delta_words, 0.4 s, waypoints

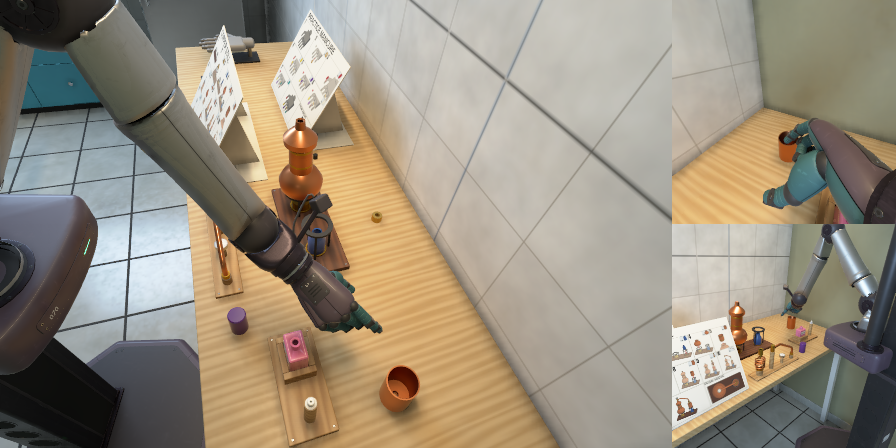R 90 569 307, 59 78 19, 46 -13 -88, 53, tips 15 0 125, 15 92 126, 6 43 74, -10 40 66, -22 39 59. Base. Camera 724, 6 75 66, 100 -8 0

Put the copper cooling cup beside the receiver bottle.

R right 27 down 35 near 115 tipaway 10 cw 9 tipright 4t500500500i500500500m500500500r500500500l500500500
